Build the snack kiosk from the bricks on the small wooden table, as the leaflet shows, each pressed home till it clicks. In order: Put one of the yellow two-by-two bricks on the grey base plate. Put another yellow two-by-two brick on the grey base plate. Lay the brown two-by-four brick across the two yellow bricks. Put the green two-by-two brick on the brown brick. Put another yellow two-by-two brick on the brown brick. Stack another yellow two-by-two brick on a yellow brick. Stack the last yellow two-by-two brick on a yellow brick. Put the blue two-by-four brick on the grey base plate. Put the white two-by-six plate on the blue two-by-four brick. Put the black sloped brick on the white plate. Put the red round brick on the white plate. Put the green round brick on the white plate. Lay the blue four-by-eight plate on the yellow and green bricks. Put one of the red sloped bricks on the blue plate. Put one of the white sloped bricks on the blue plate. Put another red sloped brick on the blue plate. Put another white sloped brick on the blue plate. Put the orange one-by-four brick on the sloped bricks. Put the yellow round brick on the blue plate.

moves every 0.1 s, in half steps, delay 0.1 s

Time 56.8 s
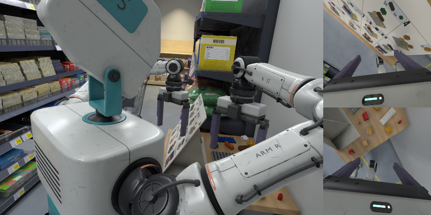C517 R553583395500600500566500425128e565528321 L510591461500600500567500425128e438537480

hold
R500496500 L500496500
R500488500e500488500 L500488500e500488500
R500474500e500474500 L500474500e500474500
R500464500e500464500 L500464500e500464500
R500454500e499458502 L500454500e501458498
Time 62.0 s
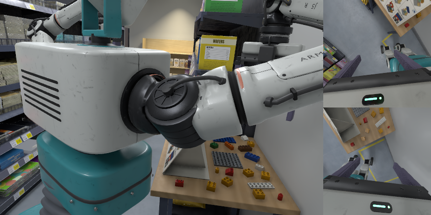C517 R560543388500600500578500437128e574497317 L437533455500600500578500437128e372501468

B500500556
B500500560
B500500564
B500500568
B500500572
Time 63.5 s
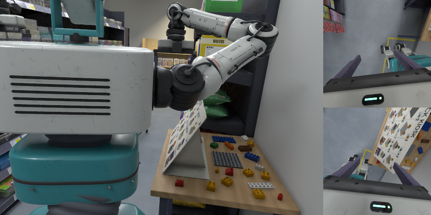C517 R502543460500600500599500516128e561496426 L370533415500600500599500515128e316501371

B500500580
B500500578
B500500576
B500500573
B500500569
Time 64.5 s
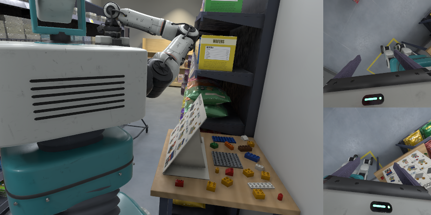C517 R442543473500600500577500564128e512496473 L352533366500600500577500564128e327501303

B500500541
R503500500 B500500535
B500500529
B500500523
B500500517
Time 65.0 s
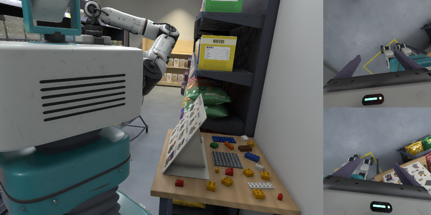C517 R427543471500600500567500574128e498497481 L352533353500600500568500574128e335501288

R501500501500502500500 L500500503 B500500510
hold
B502500497
B507500491
B512500485
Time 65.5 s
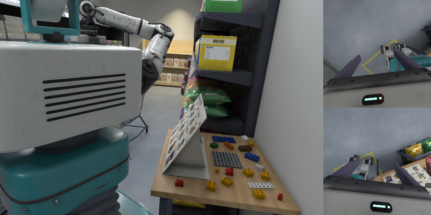C517 R425543471500600500567500575128e496497482 L352533351500600500566500575128e335501288

B517500479
B521499473
B525499467
L500500503 B530499461
B534499456
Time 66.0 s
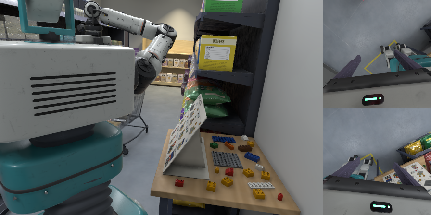C517 R428543480500600500574500568128e501497484 L344533369500600500574500568128e319501310

B538498450
R502500501 B542498445
B545498441
B548497437
L499500502 B551496433
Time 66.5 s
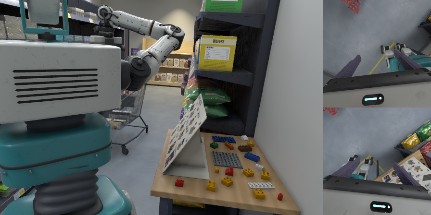C517 R438543499500600500586500551128e511497488 L333533407500600500586500551128e295501356

L501500503500502500500 B554496429
R502502501 B557496426
B559496423
B560496421
B562496419
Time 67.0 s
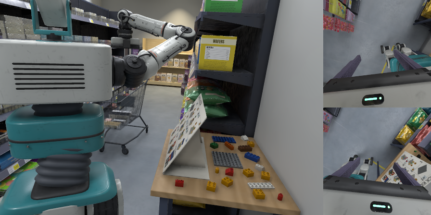C517 R458543520500600500597500525128e525497489 L331533462500600500597500524128e281501424

R502500500 B563495417
B564495416
B564495416
B564495417
B563495417
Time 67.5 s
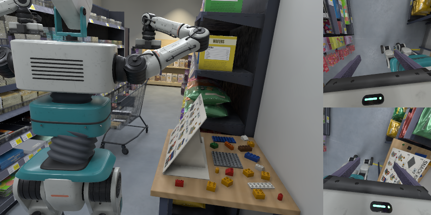C517 R486543536500600500600500493128e540497485 L347533521500600500600500493128e288501502

B563495417
B562495419
B560496421
B558496423
B557496425
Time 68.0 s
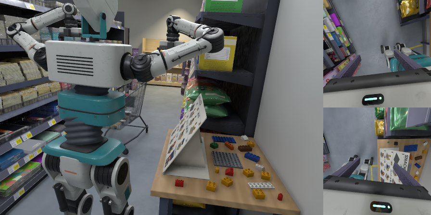C517 R517543542500600500593500463128e552497478 L380533571500600500593500462128e317501570

B555496429
B552497433
B548498436
B545498440
B542498445
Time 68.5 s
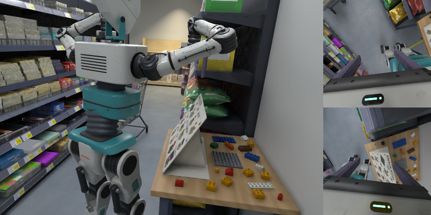C517 R545543539500600500579500438128e560497469 L422533605500600500578500438128e357501617

B538498450
R500500500 B534498455
B530499461
B526499467
R499500502 L497500500 B521500473
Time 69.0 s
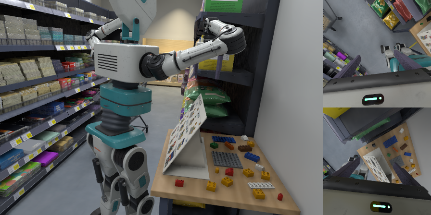C517 R560543535500600500568500427128e565497462 L449533618500600500568500427128e388501642

B516500478
B512500484
L497500498500498500500 B507500491
L498500499
hold
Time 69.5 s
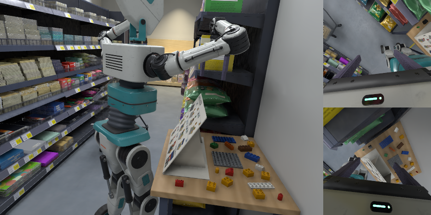C517 R566543532500600500563500423128e566497460 L460533622500600500564500423128e398501649

R497498500
hold
L502500501
hold
hold
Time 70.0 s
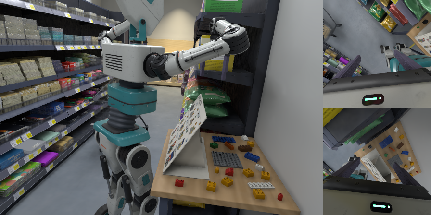C517 R566543532500600500564500423128e566497460 L459533622500600500564500423128e398501648

E497501
E478505
E449513
E419520
E405524
E412523
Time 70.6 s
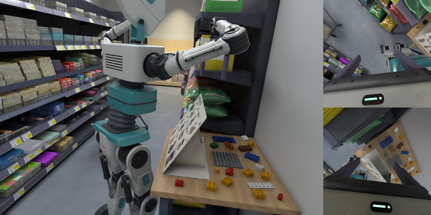C517 R566543532500600500564500423128e566497460 L459533622500600500564500423128e398501648

E439516
hold
hold
hold
hold
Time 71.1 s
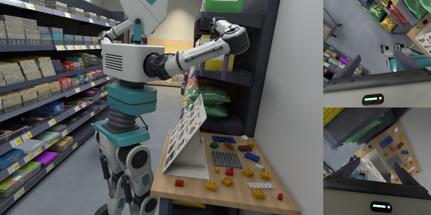C517 R566543532500600500564500423128e566497460 L459533622500600500564500423128e398501648

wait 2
R503488494500504500460
R506480487500510500460
R510502465500522500460
R519534444500534500500
R524552430500542500460
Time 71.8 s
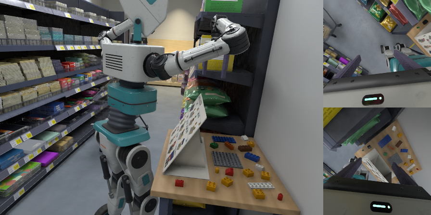C517 R568543527500600500554500416094e564501454 L459533623500600500564500423128e398501648

R525558426500546500462
R525562426500548500500
R525562426498546500500
R525562424498546500500
R525562426500546500500
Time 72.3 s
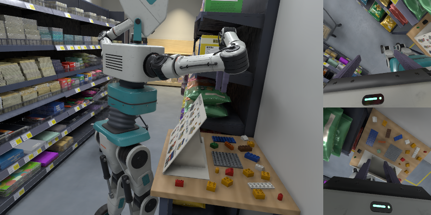C517 R575559507500600500513500401050e557519436 L459533622500600500564500423128e398501648

R525562426500546500500
R525564426498546500500
R524564428498546500500
R524564428498546500500e450554464
R522566428498546500500e447550468
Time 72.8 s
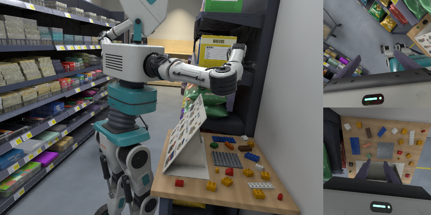C517 R581577486499600500468500405050e544535424 L459533622500600500564500423128e398501648

R524566428498546498500e445534469
R524566428498544498500e451514474
R524566428500544500500
R524568428500546500500
R524568428498546498500
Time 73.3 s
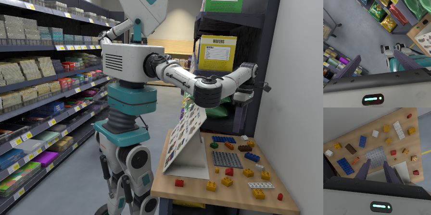C517 R588596467499600501431500428050e531541417 L459533622500600500564500423128e398501648

R524570430498544498500e471514491
R524572432500542498500e478518495
R521576438500538498500
R518574448500532498500
R512562465498522500500
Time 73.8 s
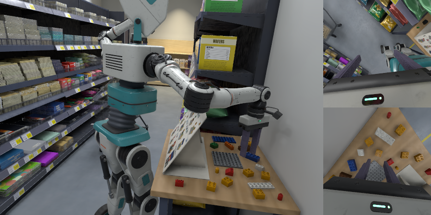C517 R594616448500600501408500460050e526543416 L459533622500600500564500423128e398501648

R506546483498512500500e504506502
R503524494
hold
hold
hold
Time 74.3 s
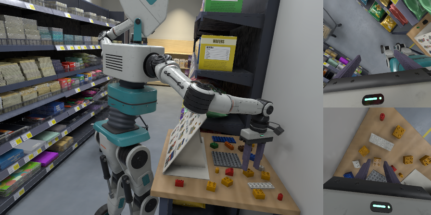C517 R595624444500600500405500468050e527544416 L459533622500600500564500423128e398501648

R498504504
R495510507
R497516506
R500520502
R500522500502502498500
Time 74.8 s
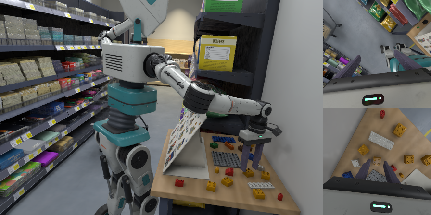C517 R595627445500600500405500467050e527544416 L459533622500600500564500423128e398501648

R500518500502502498460
R500512500500500500460
R500506500500500500460
R500502500500500500500
R500500500500500500469
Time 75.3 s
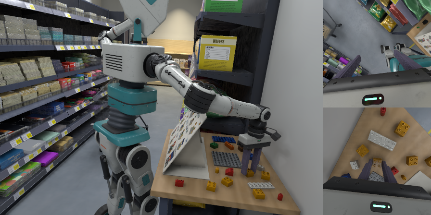C517 R595630446500600500405501468031e528544416 L459533622500600500564500423128e398501648

hold
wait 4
R497486506500502500500
R496472516500506500500e496502500
R492470537500512502500e504502502
R489476561500520500500e518486504
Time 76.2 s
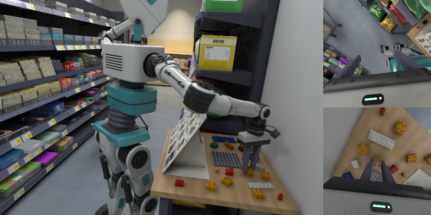C517 R594626448500600501404501471031e527544416 L459533622500600500564500423128e398501648

R485482581498526500500e534462506
R481484590500530500500e547452514
R479486596502532502500e552458520
R479490594502532502500
R482498588502530500500
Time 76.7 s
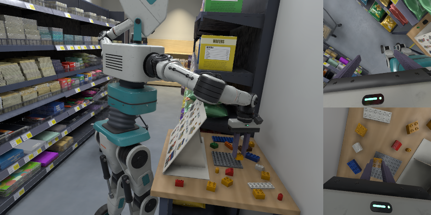C517 R589622471500600499400500497031e540534421 L459533622500600500564500423128e398501648

R483506577502526500500
R488518551502516500500
R493526525502508500500
R499520508
R500508502500502500500
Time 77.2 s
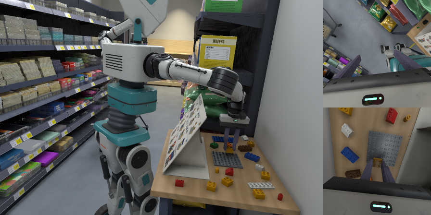C517 R586626486500600500401500514031e549531427 L459533622500600500564500423128e398501648

R500504500
hold
hold
hold
R498504502
R498508502500498500500
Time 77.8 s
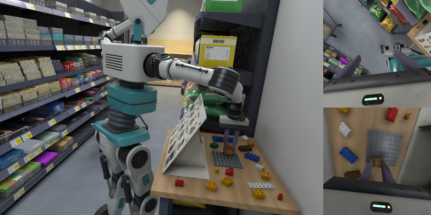C517 R586627486500600500401500515031e549531427 L459533622500600500564500423128e398501648

R498512502
R500514500
hold
hold
hold
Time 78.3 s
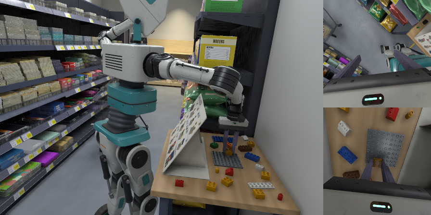C517 R586628486500600500401500514031e550530428 L459533622500600500564500423128e398501648

R500514500
R500520500
hold
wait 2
R500508500
R500500500500500500510
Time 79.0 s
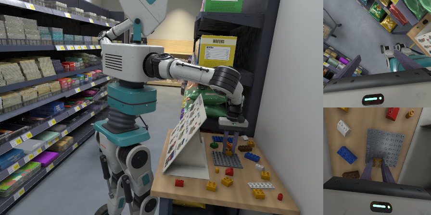C517 R586629486500600500401500514031e550530428 L459533622500600500564500423128e398501648

R500500500500500500509
hold
hold
R500496500500500500509
R500476498
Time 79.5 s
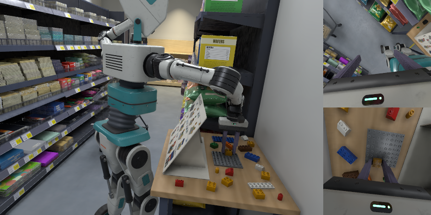C517 R586629486500600500401500514040e550530428 L459533622500600500564500423128e398501648

R498454496
R494454485500494500500
R488464466500486500500e463502472
R481476439500478500500e438506461
R472486416500470500500e417512454
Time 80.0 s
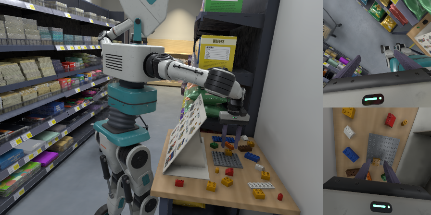C517 R584619481500600500400500506050e539532420 L459533622500600500564500423128e398501648

R469492406500466500500e405512455
R467494402500464502500e404510463
R467496402498462502500e409504471
R467500402498462500500e412500480
R467502402498464500500e419494487
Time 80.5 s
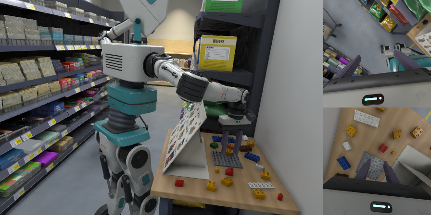C517 R574617452500600501405501470050e513534411 L459533622500600500564500423128e398501648

R467506404500464500500e425488491
R470514410500464502500e438490495
R475522419498468500500e450496498
R482532446498480500500e476504501
R489534473498490500500
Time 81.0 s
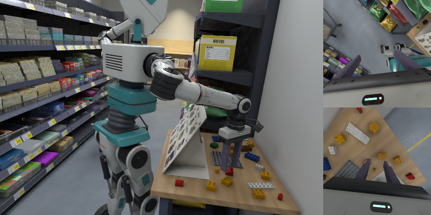C517 R567622430500600501417501444050e497533409 L459533622500600500564500423128e398501648

R497522492
hold
R500500500
hold
R500502500
R502514500
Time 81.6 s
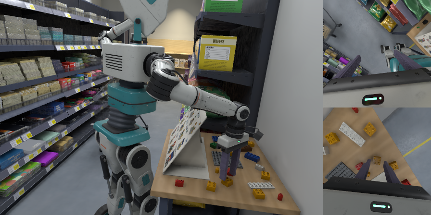C517 R566624428501600500418500443050e497533409 L459533622500600500564500423128e398501648

R502526498500498502500
R502526498
R500520500500500500460
R500512500500500498460
R500506500500500500460
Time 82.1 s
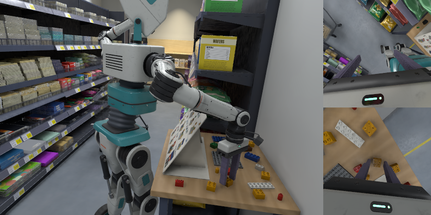C517 R566630428500600500419500442050e499534410 L459533622500600500564500423128e398501648

hold
R500500502500500500500
R500500500500500500469
R500500500
hold
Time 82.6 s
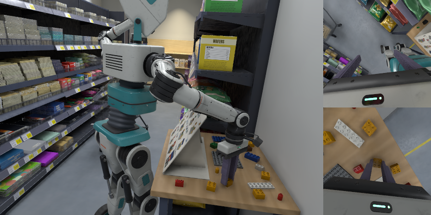C517 R566630428500600500419500442031e500534410 L459533622500600500564500423128e398501648

hold
hold
R502480502e490500499
R503460508500506498500e490500501
R511456527500518500500e506500501
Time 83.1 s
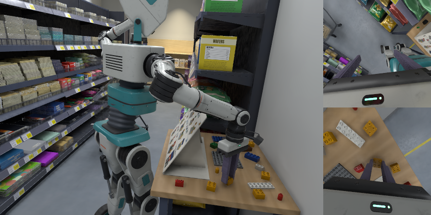C517 R567625430500600500416500445031e498534409 L459533622500600500564500423128e398501648

R524462549500532500500
R535468566500544500500
R537472579500550500500
R539482583502552500500e571510510
R539494581502552500500e575512515
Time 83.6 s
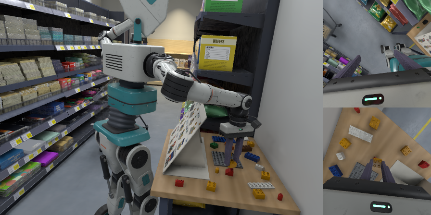C517 R576618447500600500402500481031e512534411 L459533622500600500564500423128e398501648

R537512577502550500500e578504519
R532528568500544500500e572502520
R521538545500530498500
R510538521502514498500
R502526504
